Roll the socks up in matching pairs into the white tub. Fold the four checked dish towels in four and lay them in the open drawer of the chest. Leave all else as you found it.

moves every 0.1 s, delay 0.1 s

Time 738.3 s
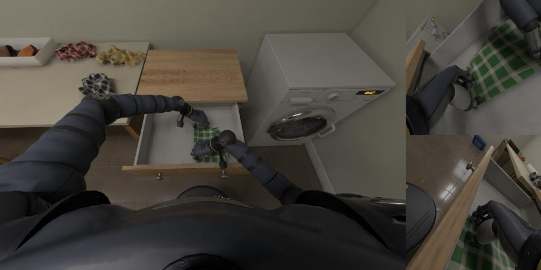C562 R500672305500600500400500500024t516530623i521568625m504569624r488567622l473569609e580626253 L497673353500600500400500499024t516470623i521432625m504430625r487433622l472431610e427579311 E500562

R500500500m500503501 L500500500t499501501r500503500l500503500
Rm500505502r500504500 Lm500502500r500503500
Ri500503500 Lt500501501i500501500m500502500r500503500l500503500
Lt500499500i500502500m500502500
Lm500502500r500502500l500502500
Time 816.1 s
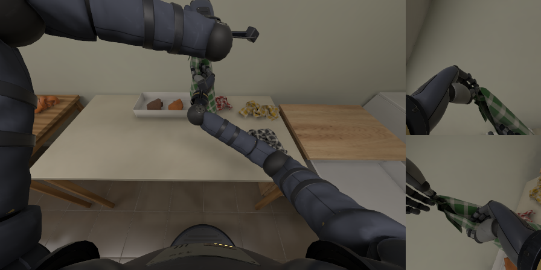C550 R495562388448474582585500553011t515533624i521560625m504559625r487562621l472561609e563601301 L499531387481557580513582444000t521452621i523440627m505454621r487451622l472448610e440505300 E500550

Rt500504500i500495500m500495500r500496500l500495500
Rt500505500i500495500m500495500r500495500l500495500
Rt500505500i500495500m500495500r500495500l500495500
Rt500505500i500495500m500495500r500495500l500494500
Rt500506500i500494499m500495500r500495500
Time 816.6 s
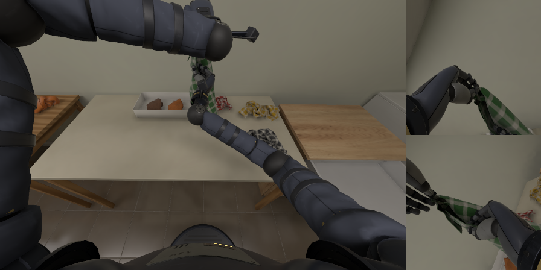C550 R495562388448474582585500553000t515539625i521553626m504551626r487554621l472553609e563601301 L499531387481557580513582444000t521452621i523440627m505454621r487451622l472448610e440505300 E500550

Rt500508499i500494498r500495500
Rt501515495i499491497m501495498r500495500
Rt504531486i497483493m502490494
Rt506545476i496477488m502486492
Rt506545475i496477488m501486492
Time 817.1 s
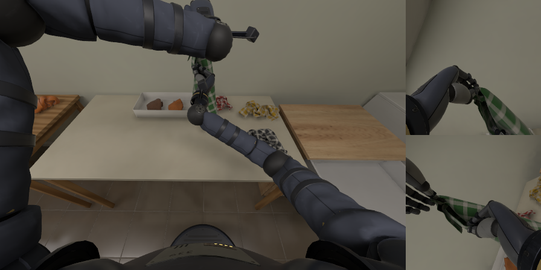C550 R495562388448474582585500553000t514540625i523549625m505549626r487547622l472549609e563601301 L499531387481557580513582444000t521452621i523440627m505454621r487451622l472448610e440505300 E500550

hold
hold
hold
Ri497477488
hold
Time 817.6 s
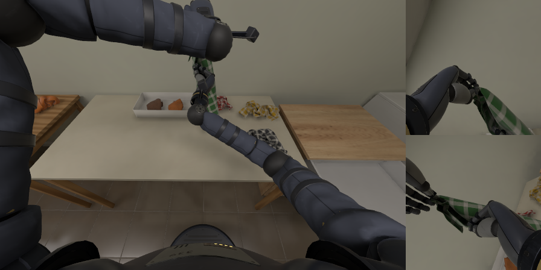C550 R495562388448474582585500553000t513543625i521549625m503549626r487547621l472549609e563601301 L499531387481557580513582444000t521452621i523440627m505454621r487451622l472448610e440505300 E500550

hold
hold
hold
hold
hold
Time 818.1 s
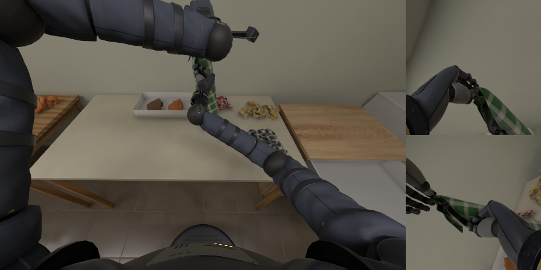C550 R495562388448474582585500553000t513543625i521549625m503549626r487547621l472549609e563601301 L499531387481557580513582444000t521452621i523440627m505454621r487451622l472448610e440505300 E500550

hold
hold
hold
hold
hold
